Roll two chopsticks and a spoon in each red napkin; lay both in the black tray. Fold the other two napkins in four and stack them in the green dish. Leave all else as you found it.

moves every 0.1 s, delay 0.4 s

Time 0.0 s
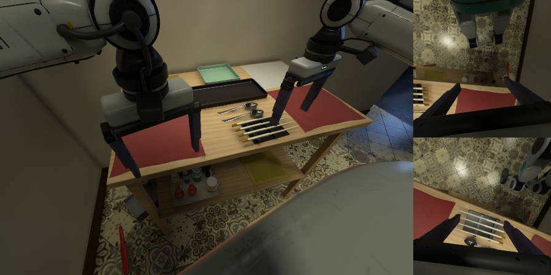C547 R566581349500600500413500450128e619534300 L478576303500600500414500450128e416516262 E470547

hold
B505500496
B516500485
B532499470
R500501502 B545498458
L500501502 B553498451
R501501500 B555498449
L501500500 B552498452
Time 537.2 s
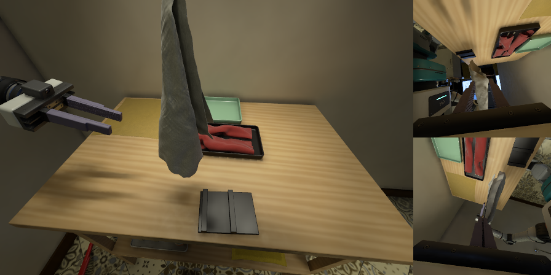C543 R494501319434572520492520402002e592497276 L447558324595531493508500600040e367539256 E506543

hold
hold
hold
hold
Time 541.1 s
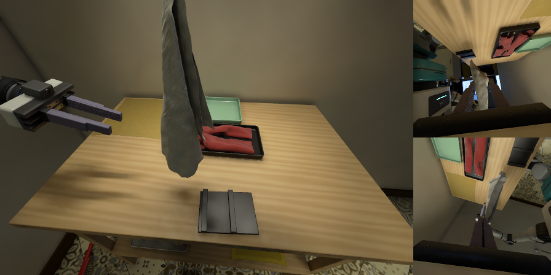C543 R494501319434572521490520402002e592496275 L447558324595531493508500600040e367539256 E506543

R502500503500516500500e501487487
R502500503500515500500
R502499504500515500500
R502499504500516500500
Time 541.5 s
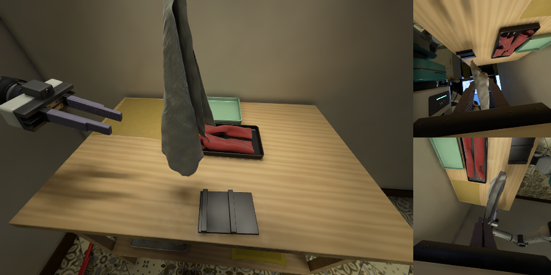C543 R495500321439572534471520406002e594493272 L447558324595531493508500600040e367539256 E506543

R501499503500516500500 L502500499500500499500
R501500503500515500500 L505499499500499498500
R502500504500515500500e490486490 L509499499500497497500
R503500504500516500500e488485489 L512499498500496497497
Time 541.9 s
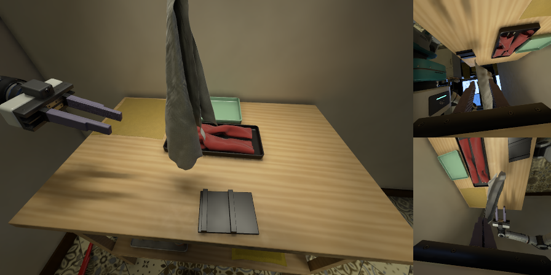C543 R496500322449572547450520416002e592487267 L447558324595531493508500600040e366539256 E506543

R502499503500516500500e486486490 L514498498500495496500
R502499503500516500500 L515497499501495495500
R502499504500516500500 L515498499501495495500
R502500504500515500500 L515498498500495495500
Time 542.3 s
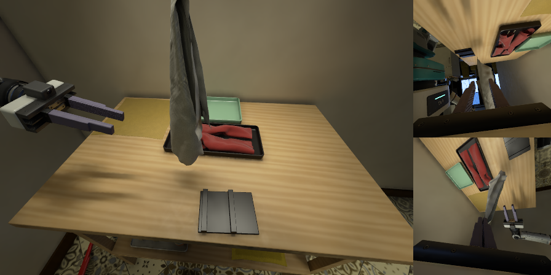C543 R497500324461572558432520430002e588481263 L450558324596528495505500600040e366539254 E506543

R502500504500515499500 L515498498500495495500
R502499504500516500500 L515498498500495496497
R501500503500516500500 L515498498500496496500
R502500503500515500500 L515498498501496495500
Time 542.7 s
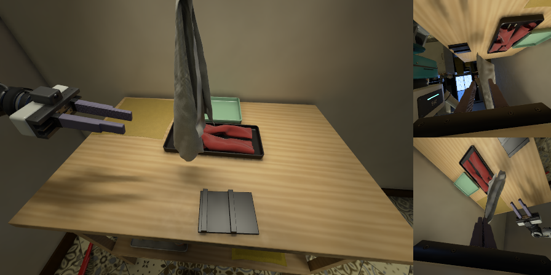C543 R498500325476572565417520448002e581476260 L457557323598522502498499600037e365539250 E506543

R502500504500515500500e477492493 L515498498501495495500
R502499504500516500500 L515498498500495495500
R502499503501516500500 L515498498500495495500
R502500503501515500500 L515498499500495496496
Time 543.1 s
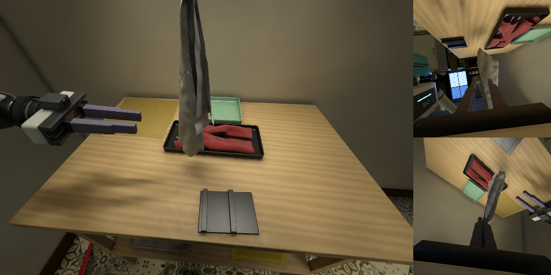C543 R499500327492572569407520469002e571472258 L463556322598515509491499600034e364540248 E506543

R502500504500515500500 L514498499500496496500
R501500503500514500500 L513498498501496496500
R501500502500510500500 L510499498500497497500
R501500502500506500500 L506499499500498498500
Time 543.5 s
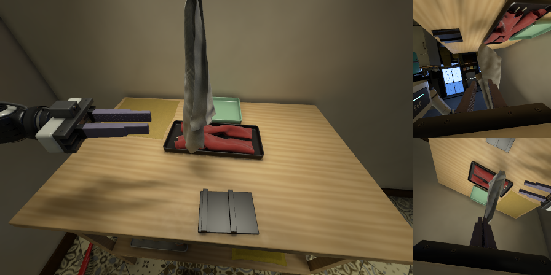C543 R500499328509572569402520492002e561470256 L470555321598508517483499599034e364540247 E506543

R501499501500503500500 L503499500
L501500500
hold
hold
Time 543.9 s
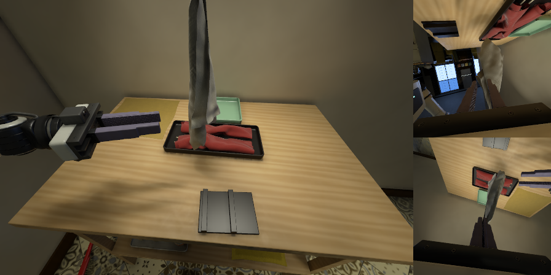C543 R500499330521572566402520509002e553471256 L475554321598503522478500598030e364540247 E506543

hold
hold
hold
hold
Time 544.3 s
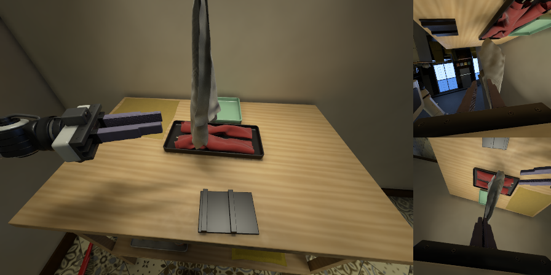C543 R500499330522572566403520511002e552471256 L475554321597502522478500597030e364540247 E506543

hold
hold
hold
hold
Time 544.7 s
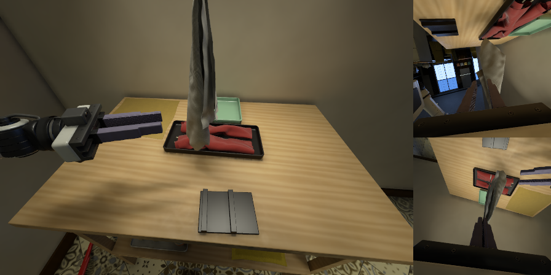C543 R500499330522572566403520511002e552471256 L475554321597502522478500597030e364540247 E506543

hold
hold
hold
hold
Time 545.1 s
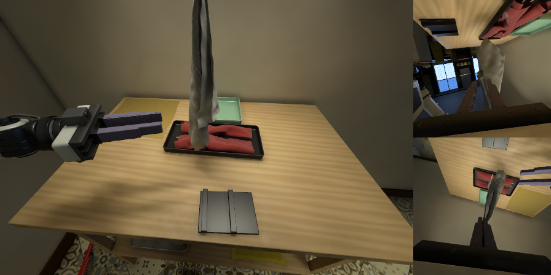C543 R500499330522572566403520511002e552471256 L475554321597502522478500597030e364540247 E506543

hold
hold
hold
hold
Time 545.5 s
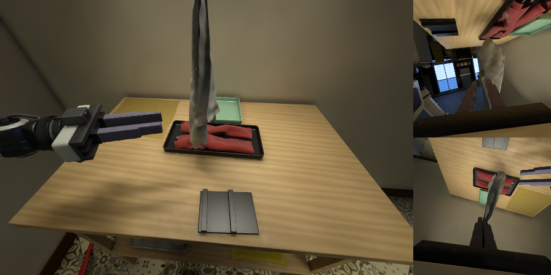C543 R500499330522572566403520511002e552471256 L475554321597502522478500597030e364540247 E506543

hold
hold
hold
hold
